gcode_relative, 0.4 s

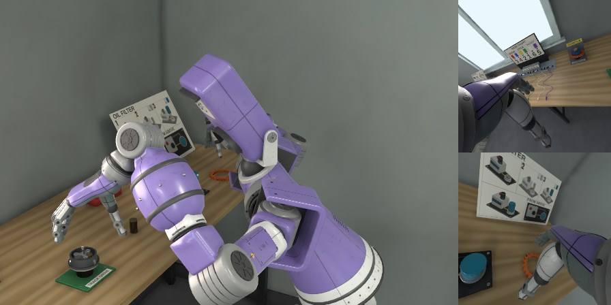R 177 -737 149, 1 0 -100, 33 -94 0, 96, tips 15 -13 123, 24 106 124, 6 106 125, -10 41 66. L 463 308 380, 0 0 -100, -100 0 0, 96, tips 15 12 123, 21 -106 124, 4 -106 125, -13 -107 122. Base. Camera 267 1314 933, -7 -93 -36, -100 7 1

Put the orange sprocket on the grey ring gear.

T1 G91 G1 X-46.0 Y-71.3 Z-19.3 A0.0 B-0.1 C-2.1 S96.0
